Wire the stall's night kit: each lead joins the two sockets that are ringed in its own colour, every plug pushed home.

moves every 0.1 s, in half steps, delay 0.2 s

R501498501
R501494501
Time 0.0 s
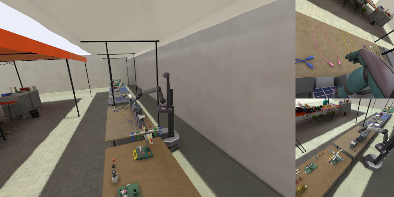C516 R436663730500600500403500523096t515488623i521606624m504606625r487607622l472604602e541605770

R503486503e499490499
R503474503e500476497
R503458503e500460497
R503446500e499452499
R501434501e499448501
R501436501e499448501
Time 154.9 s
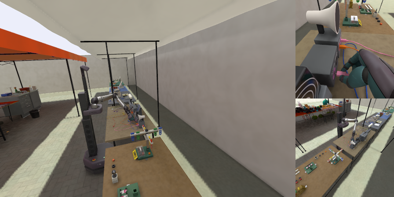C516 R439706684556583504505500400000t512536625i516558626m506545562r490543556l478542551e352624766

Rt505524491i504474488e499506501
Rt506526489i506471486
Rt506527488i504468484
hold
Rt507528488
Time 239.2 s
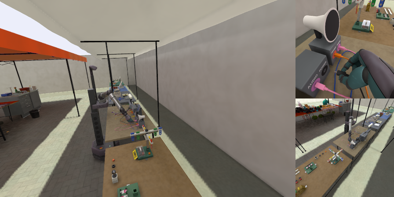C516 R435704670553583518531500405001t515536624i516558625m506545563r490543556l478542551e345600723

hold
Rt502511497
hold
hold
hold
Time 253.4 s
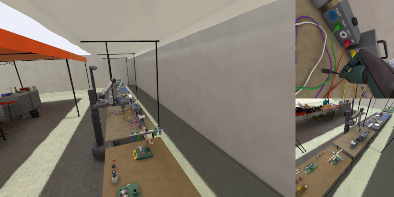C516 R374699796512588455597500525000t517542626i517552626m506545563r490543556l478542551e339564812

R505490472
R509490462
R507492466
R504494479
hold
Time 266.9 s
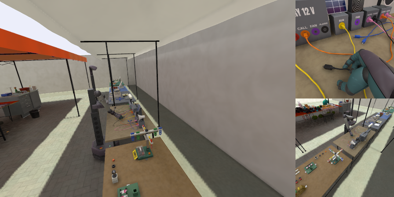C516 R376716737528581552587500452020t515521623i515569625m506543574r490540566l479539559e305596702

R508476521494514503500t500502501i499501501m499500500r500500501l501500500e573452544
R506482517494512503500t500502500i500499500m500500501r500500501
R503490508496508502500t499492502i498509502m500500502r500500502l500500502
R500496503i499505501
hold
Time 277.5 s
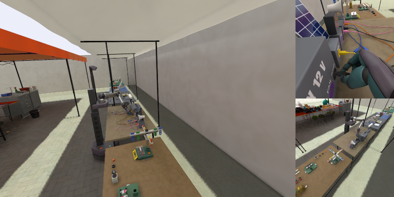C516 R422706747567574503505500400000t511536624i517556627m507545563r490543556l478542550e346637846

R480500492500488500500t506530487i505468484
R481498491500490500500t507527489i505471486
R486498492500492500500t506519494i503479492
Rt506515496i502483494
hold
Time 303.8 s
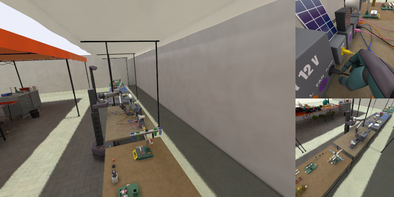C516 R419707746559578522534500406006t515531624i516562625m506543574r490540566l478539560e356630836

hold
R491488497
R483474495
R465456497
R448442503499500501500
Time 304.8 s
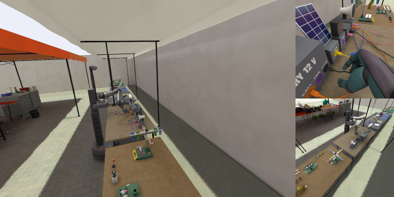C516 R405694748557580519532500405014t515526624i515567625m506543574r490540566l478539560e351620841

R438468524499502507500e454444525
R461480515
R480492506500500503500
hold
hold
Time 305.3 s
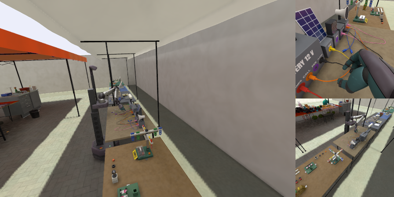C516 R391687755554583517531500405014t515526624i515567625m506543574r490540566l478539560e339608849

hold
B498501500
B491506500
B479513500
B467521500
B457528501
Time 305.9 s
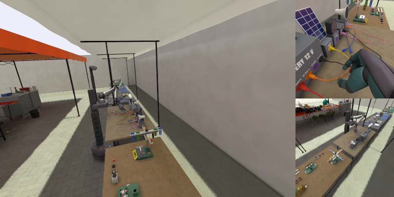C516 R390687755553583517531500405014t515526624i515567625m506543574r490540566l478539560e338607850

B451532501
R499498501 B449533501
B451532500
B455530500
B462525501
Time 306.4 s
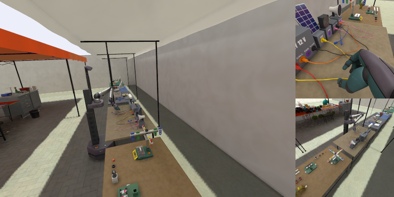C516 R363686763553583517531500405014t515526624i515567625m506543574r490540566l478539560e312607857

B471519501
B483511500
hold
hold
hold
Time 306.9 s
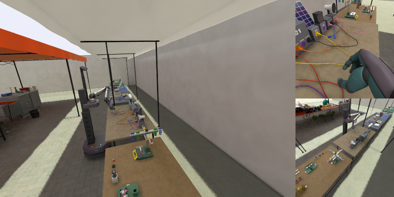C516 R341686769553583517531500405014t515526624i515567625m506543574r490540566l478539560e290607863

hold
hold
hold
hold
hold
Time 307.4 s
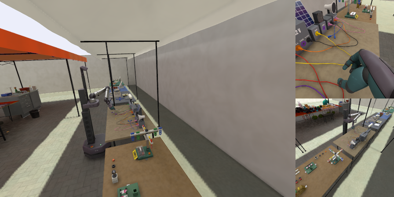C516 R342686769553583517531500405014t515526624i515567625m506543574r490540566l478539560e291607863

R502494507503496503500
R505488518506492505500
R511478535509486511500
R513474548512482517500
R516470556513474518500
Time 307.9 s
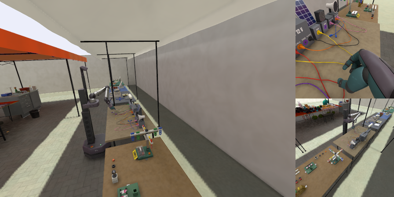C516 R343685771551584520534502406014t515526624i515567625m506543574r490540566l478539560e290605862

R516470556513466518500
R511476546510460515500
R507486534506456511500
R504494525504454507500
R501500520504454504500
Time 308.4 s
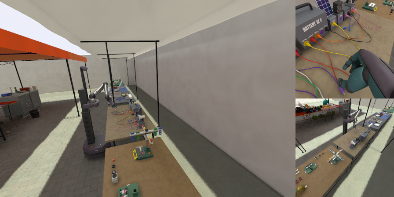C516 R345680783534587537553515416014t515526624i515567625m506543574r490540566l478539560e286585855

R499502516506454503500
R499504513504454501500
R497506509503454500500
R497506509503454500500
R497508506503454500500
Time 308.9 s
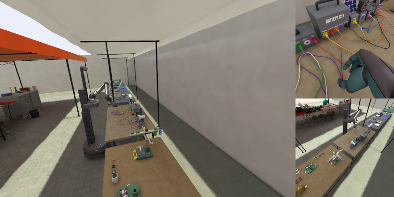C516 R345680788517586547577519439014t515526624i515567625m506543574r490540566l478539560e292584849

R496508504503454500500
R496510504504454498500e543520461
R496510504504454498500e540522463
R495512506504454498500e539524465
R495512506504454498500e534522466
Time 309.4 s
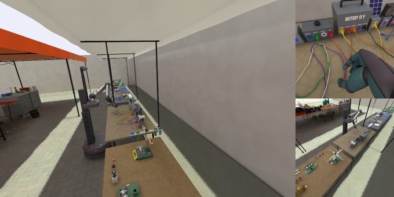C516 R344682789500586552593519469014t515526624i515567625m506543574r490540566l478539560e301586841

R495510506504456498500e532520467
R495512506504456498500e529522469
R493512507503456497500e526522472
R495512509503454497500e525524474
R493512510503454497500e522524480
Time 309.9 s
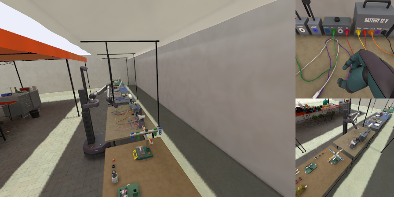C516 R342685791483584551598519502014t515526624i515567625m506543574r490540566l478539560e308591834

R493514513504454498500
R492516514506454497500
R492516514506456497500
R491514516504456496500e514524491
R489516517504454496500e511526497
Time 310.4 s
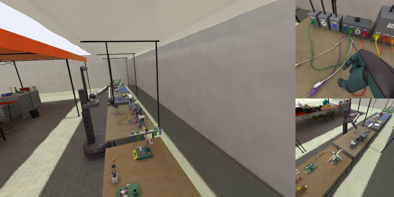C516 R340688793468584545592517535014t515526624i515567625m506543574r490540566l478539560e313596830

R488518522505454494500e511528497
R488518522507456496500e510526498
R485520524507456496500
R485522527508456494500e505510494
R483522530508456494500e504500490
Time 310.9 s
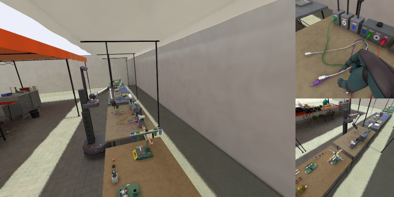C516 R338692797457583535576512564014t515526624i515567625m506543574r490540566l478539560e315601829

R483522530511456494500e505500489
R483524530511456494500e505500489
R481528532510458495500e507502484
R480538527508464497500
R481548523507472498500
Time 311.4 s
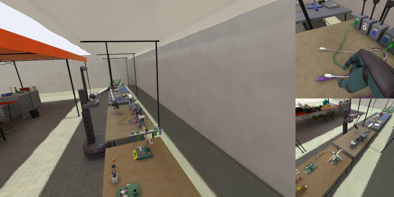C516 R334697804451583526551504586014t515526624i515567625m506543574r490540566l478539560e316602827

R483550515504482498500
R489544509
R492528503
R494514500
hold
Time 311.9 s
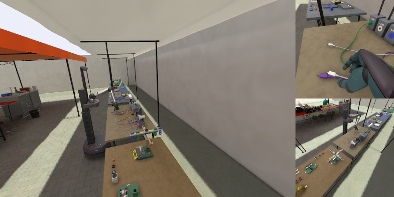C516 R331707807448583520536500593014t515526624i515567625m506543574r490540566l478539560e318607826

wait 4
R500498500
hold
hold
R490502510500504500500
R482506519500508500500e493500516
R474512528500510500500e492500520
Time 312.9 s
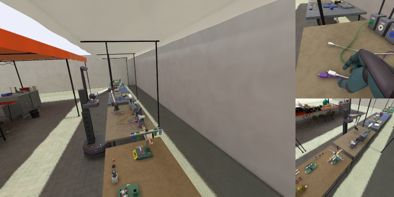C516 R331708808448583520537500593014t515526624i515567625m506543574r490540566l478539560e319608825

R471514531500510500500e491500521
R475518526501510499500e495502514
R482520519501508499500
R490520510
R496516504
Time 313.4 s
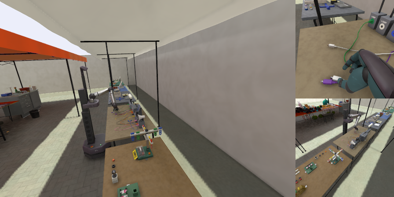C516 R326711813450583524543500590014t515526624i515567625m506543574r490540566l478539560e317607829

R499510504
R502504507
R505500513
R506500517
R505504515
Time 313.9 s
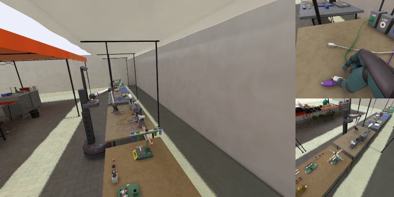C516 R326714815450583525544499590014t515526624i515567625m506543574r490540566l478539560e317609830

R498510511
R492514506
R489516503
Rt496499501
R492512500t494498501
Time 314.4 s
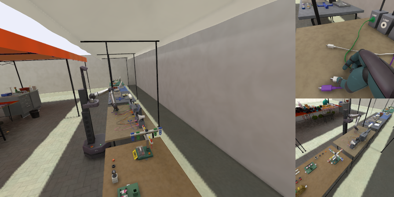C516 R326714818450583525544500590013t519527624i515567625m506543574r490540566l478539560e317609831

Rt493497501
Rt492496501
Rt491496501
Rt490495501
R490506505t489495501
R487498507t488494501e495498511
R490486505501498499500
R498474496501492499500t490494501
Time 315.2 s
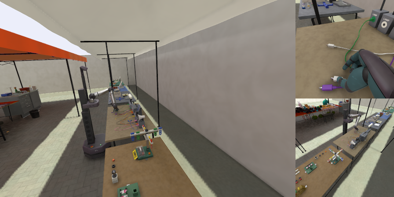C516 R326714818450583525544500590012t517528624i515567625m506543574r490540566l478539560e317608831

R511470480501486499500
R524474465500482500500t501500500
R529482461500482500500t507503500
R527488465501484501500t508504499e514516480
R519492474
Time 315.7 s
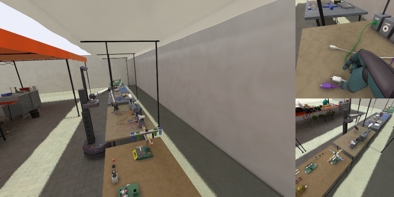C516 R328710815448583521537500593018t508522625i515567625m506543574r490540566l478539560e316606831

R509496484500494500500
hold
hold
hold
R490504507
R482510516
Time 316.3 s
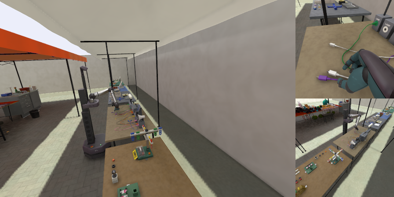C516 R331708811447583517531500595014t515526624i515567625m506543574r490540566l478539560e318608828

R474518525500498500500
R470522526500496500500
R471528522e495516520
R476528516e498520514
R483526509e500520508
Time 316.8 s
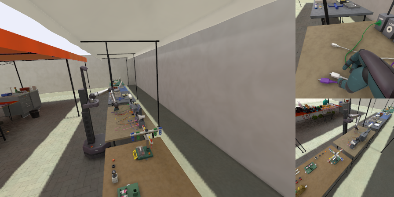C516 R327711814447583517530500595014t515526624i515567625m506543574r490540566l478539560e317608830

R489520503
R493512502
hold
hold
Rt500500501
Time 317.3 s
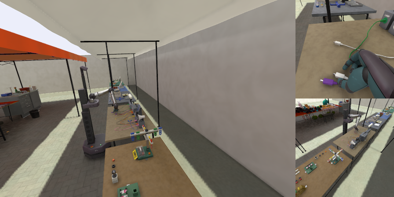C516 R324716816447583516529500596014t515526624i515567625m506543574r490540566l478539560e317612832

hold
hold
Rt499506500i500495500
hold
Rt499506500i500495500
Rt499506500i501494500
